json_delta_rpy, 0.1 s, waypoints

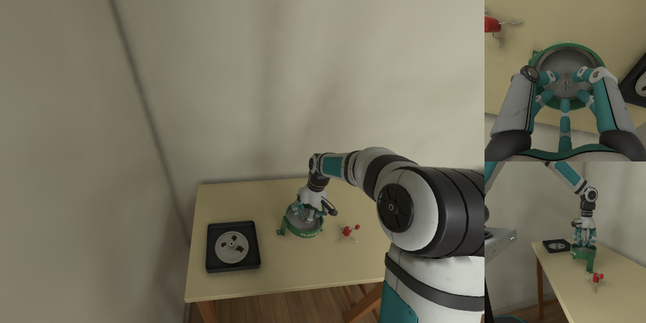R 574 128 135, 0 0 -100, 19 98 0, 45, tips 0 -30 146, 28 -9 146, 18 25 146, -18 25 146, -28 -9 147. Base. Camera 24 216 782, 74 26 -62, 33 -95 0

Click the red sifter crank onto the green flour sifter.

{"arm": {"position": {"x": 8.7, "y": -43.9, "z": 41.3}, "rotation": {"roll": -0.3, "pitch": 0.3, "yaw": -0.1}, "thumb": {"thumb_x": 0.0, "thumb_y": -0.1, "thumb_z": 0.0}, "index": {"index_x": 0.1, "index_y": 0.2, "index_z": -0.2}, "middle": {"middle_x": 0.6, "middle_y": 0.2, "middle_z": 0.0}, "ring": {"ring_x": 0.8, "ring_y": -0.9, "ring_z": 0.0}, "little": {"little_x": -0.2, "little_y": -0.2, "little_z": 0.0}}, "base": {"forward": -0.3, "left": -0.3, "turn_left": 0.0}}
